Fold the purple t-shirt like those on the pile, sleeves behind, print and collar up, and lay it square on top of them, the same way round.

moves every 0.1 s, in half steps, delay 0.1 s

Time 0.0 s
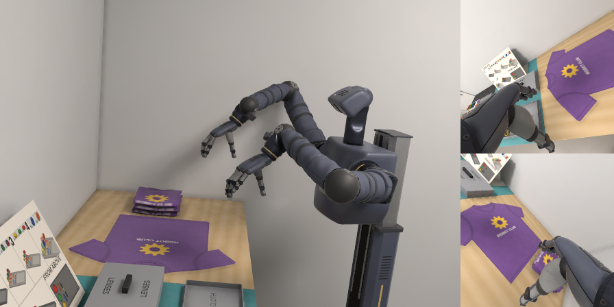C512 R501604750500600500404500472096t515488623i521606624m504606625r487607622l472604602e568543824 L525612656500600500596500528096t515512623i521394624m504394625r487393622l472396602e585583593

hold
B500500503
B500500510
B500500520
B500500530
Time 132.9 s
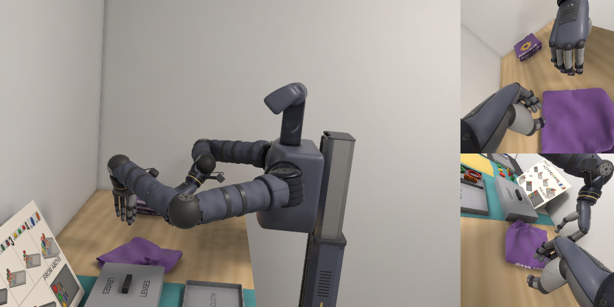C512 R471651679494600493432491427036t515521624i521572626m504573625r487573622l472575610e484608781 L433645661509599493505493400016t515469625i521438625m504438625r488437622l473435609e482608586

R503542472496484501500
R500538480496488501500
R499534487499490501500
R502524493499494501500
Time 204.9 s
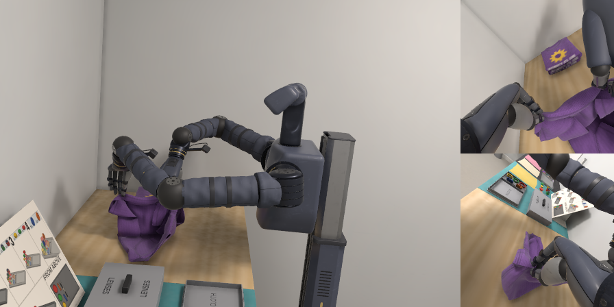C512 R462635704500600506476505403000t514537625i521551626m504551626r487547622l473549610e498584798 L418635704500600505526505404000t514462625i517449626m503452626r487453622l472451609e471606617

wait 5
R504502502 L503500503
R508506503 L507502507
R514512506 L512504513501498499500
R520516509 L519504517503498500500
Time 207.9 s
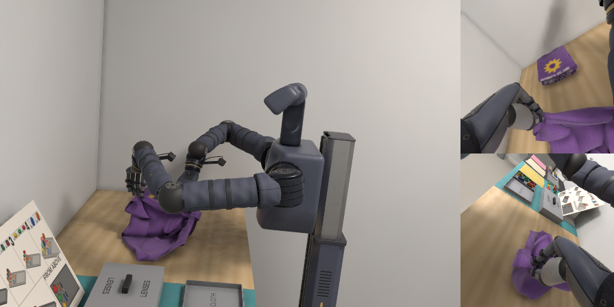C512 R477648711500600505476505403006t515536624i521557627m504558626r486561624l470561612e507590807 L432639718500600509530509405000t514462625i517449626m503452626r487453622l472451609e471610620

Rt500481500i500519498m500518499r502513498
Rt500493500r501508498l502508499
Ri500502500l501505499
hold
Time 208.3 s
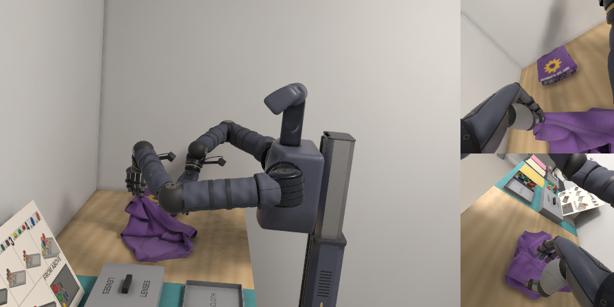C512 R477648711500600505476505403052t515513624i521580625m504580625r487579622l472579610e507590807 L432639718500600509530509405000t514462625i517449626m503452626r487453622l472451609e471610620

hold
hold
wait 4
R502500496t500506499i500495500m500495500r500495500l500495500 L501500504
R503500489500498500500 L500502508
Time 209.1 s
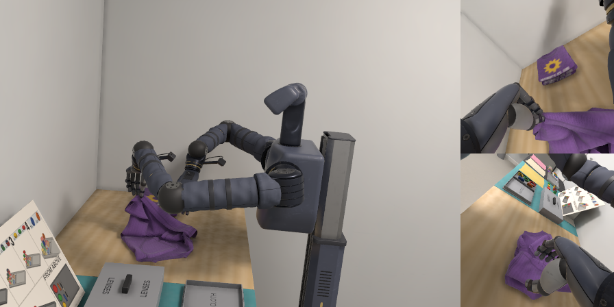C512 R477648711500600505476505403052t515513625i521580625m504580625r487581621l472583609e507590807 L432639718500600509530509405000t514462625i517449626m503452626r487453622l472451609e471610620

R505500479497496500500t500505500i500495500r500495500l500495500 L498506518
R503500472497496500500t500502500i500499500m499500500r500497500 L495510527503498500500
R505502462496494498500t500508499i500496500m500499500 L495514535
R505504453494492500500t500501500i500499500e465496469 L493518539504498502500e498504532
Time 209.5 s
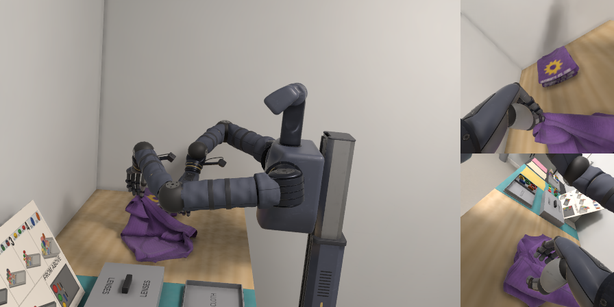C512 R478648706500600504478504402041t515519624i521575625m504576625r487575621l472577609e504590805 L432641722500599510530510405000t514462625i517449626m503452626r487453622l472451609e471611623

R505504451494490500500t500506499i500496500m500497500 L492522541504498502500e501506533
R507504452497490500500t500497501i500501500m500499500 L493524539504496502500e501510535
R507504455497490500500 L495528538e503512533
R505506456499490501500 L494528534503498500500
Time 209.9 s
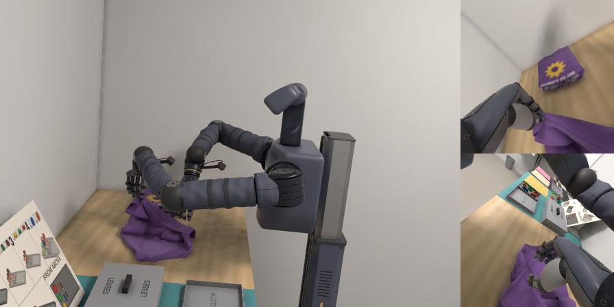C512 R479649695500600501486501401036t515522624i521573625m504574625r487575621l472577609e496589798 L430646731500599513532512406000t514462625i517449626m503451626r487453622l472451609e471612630

R505508459500490500500 L492530532503498500500
R504512460500492500500 L494534531503496500500
R502518462500492500500 L494538528e505508526
R505522465500490500500 L494540525503498500500e504500521
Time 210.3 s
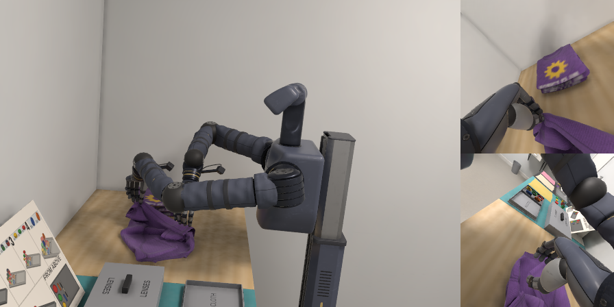C512 R480652685500600501493501400039t515520625i521574625m504574625r487575621l472577609e488591787 L429654739500599514534514407000t514462625i517449626m503451626r487453622l472451609e472616639

R502524468499490501500 L495542524504498502500e501498521
R502526470499492501500 L495544521503498500500e504502521
R502524476500494500500 L494538517503498500500e505508520
R502518482499494499500 L495530513
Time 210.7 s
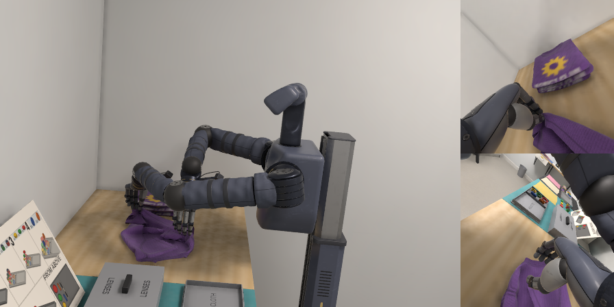C512 R481657679500600501500501400039t515520625i521574625m504574625r487575621l472577609e483594781 L427663744500599516535516408000t514462625i517449626m503451626r487453622l472451609e473616644

R502514487 L498522507
R502508493500498500500 L498514504500498500500
R500504497 L500506503
hold
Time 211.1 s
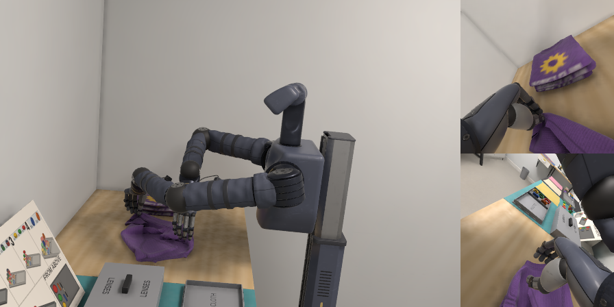C512 R481659677500600500502500400039t515520625i521574625m504574625r487575621l472577609e482595779 L427666745500599517536516408000t514462625i517449626m503451626r487453622l472451609e474618645

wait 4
Lt503479492i503513495m501504497r500497500l499498500
Lt502494497i504500500m500492500r499489501l498490501
Lt501512499i503482502m500477502r499479501l498478501
Lt500518499i501482500m500475501r500478500l500477500
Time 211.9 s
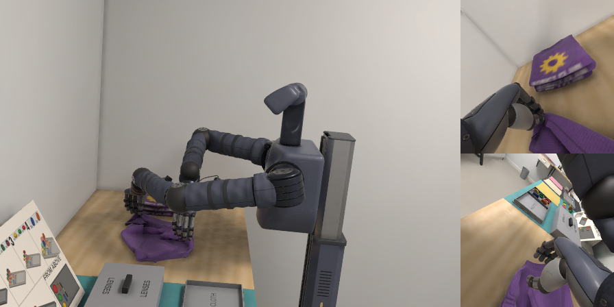C512 R481659677500600500502500400039t515520625i521574625m504574625r487575621l472577609e482596779 L427667745500599517536516408000t515462625i521448626m504449625r487447622l471446610e474618645

Lt500521500i500479499
Lt500511500m500493498r501491499l501492499
Li500494499m500498499l501496499
Lr500497500l501497500
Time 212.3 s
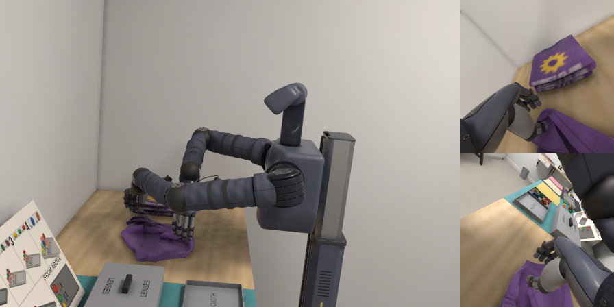C512 R481659677500600500502500400039t515520625i521574625m504574625r487575621l472577609e482596779 L427667745500599517536516408039t515481624i521427626m504427626r487428622l471426609e474618645

hold
hold
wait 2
L500492500
L500484497
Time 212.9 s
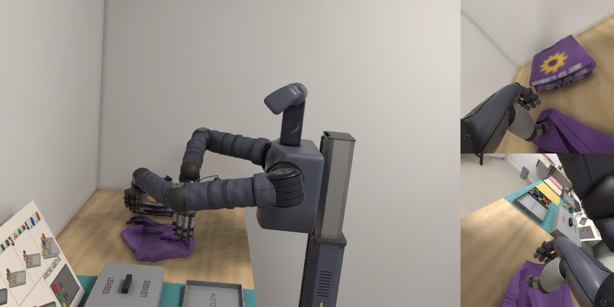C512 R481659677500600500502500400039t515520625i521574625m504574625r487575621l472577609e482596779 L427667745500599517536516408040t515481624i521426625m504426625r487425622l472423609e474618645

L500470492
L500458486497500500500
L500458480494500500500
L501464472494500500500
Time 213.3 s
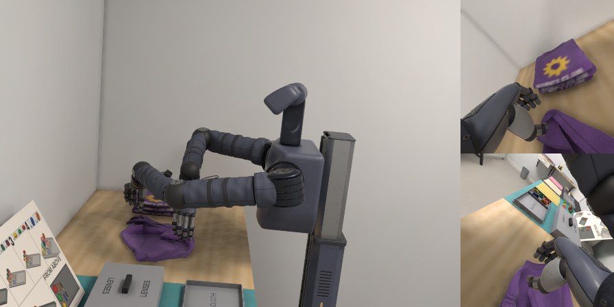C512 R481659677500600500502500400039t515520625i521574625m504574625r487575621l472577609e482596779 L427659743499599516536515408040t515481624i521426625m504426625r487425622l472423609e473615643

L503476453492500500500
L503484436490498498500e490478446
L508490421490496498500e493478426
L509488411490496498500
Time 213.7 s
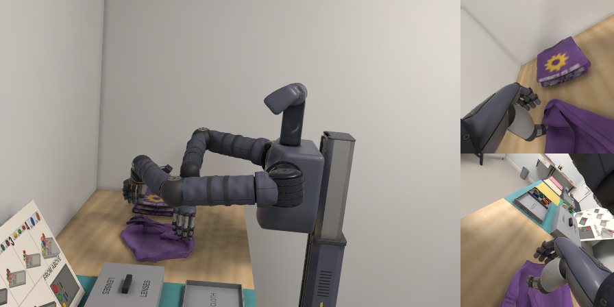C512 R481659677500600500502500400039t515520625i521574625m504574625r487575621l472577609e482596779 L428655732500600509537509408040t515481624i521426625m504426625r487425622l472423609e471610635

L512492403490496498500
L512494400490496498500
L514496398492496500500
L512496400493496498500e518486414
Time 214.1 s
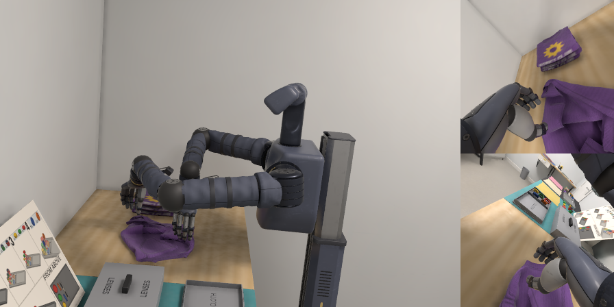C512 R481659677500600500502500400039t515520625i521574625m504574625r487575621l472577609e482596779 L430653710499600503540503409040t515481624i521426625m504426625r487425622l472423609e471607616

L514500404496496498500
L513502410499496499500
L515506411499496499500
L516508413499496499500
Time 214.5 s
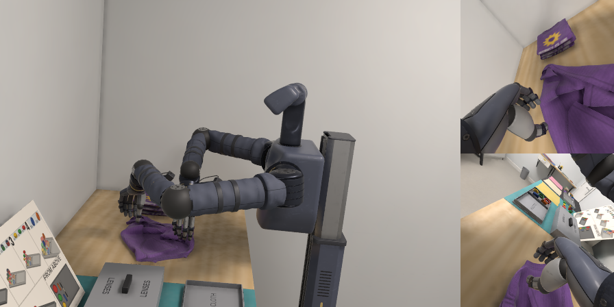C512 R481659677500600500502500400039t515520625i521574625m504574625r487575621l472577609e482596779 L433653690499600501543501410040t515481624i521426625m504426625r487425622l472423609e476606598

L519512413500496500500
L520514414500496500500e544500430
L520516423499496499500e542500440
L519516433499496499500e541498447
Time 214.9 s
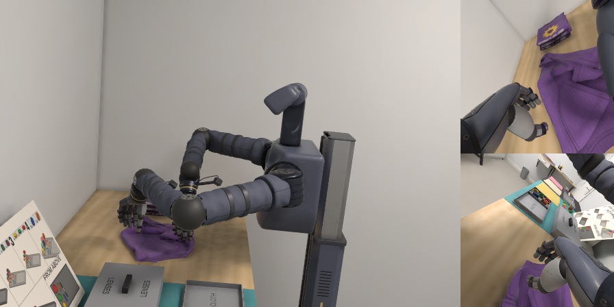C512 R481659677500600500502500400039t515520625i521574625m504574625r487575621l472577609e482596779 L437656669499600500546501411040t515481624i521426625m504426625r487425622l472423609e487607578

L514514445
L509510458500498500500
L508508470
L505504482
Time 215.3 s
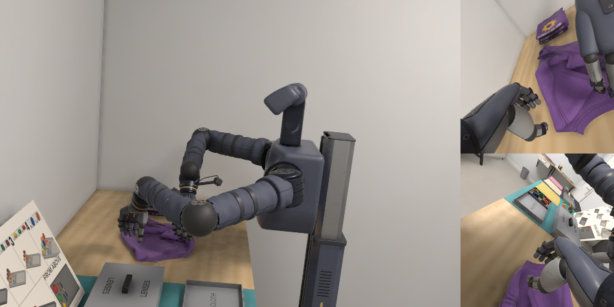C512 R481659677500600500502500400039t515520625i521574625m504574625r487575621l472577609e482596779 L439659659499600500548501412040t515481624i521426625m504426625r487425622l472423609e493608571

hold
hold
hold
R500502497t500502499r500497500l500496500 L504504499t500498500m500501500r500503500l500503500
R499506493t500508499i500497500m500498500 L507508496501498499500t500491499i500503500m500503499
